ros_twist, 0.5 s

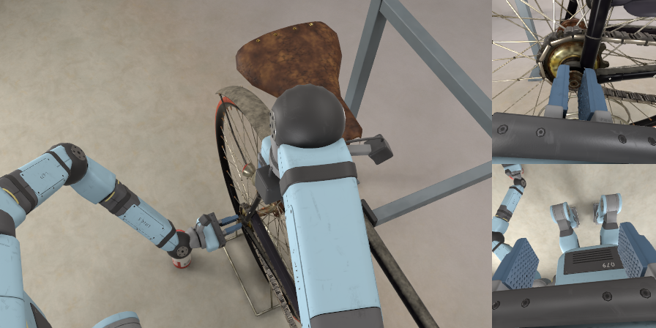R 511 23 1146, 0 0 -100, 0 -100 0, 94. L 608 400 372, 100 0 0, 0 -97 -25, 15. Camera 299 -262 1751, 25 50 -83, 91 -42 3

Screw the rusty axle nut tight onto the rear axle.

right_twist: {linear: {x: 0.000, y: 0.000, z: 0.000}, angular: {x: 0.00, y: 0.00, z: 0.00}}
right_gripper: {position: 0.094}
left_twist: {linear: {x: 0.000, y: -0.001, z: 0.000}, angular: {x: 1.79, y: 0.00, z: 0.00}}
left_gripper: {position: 0.000}
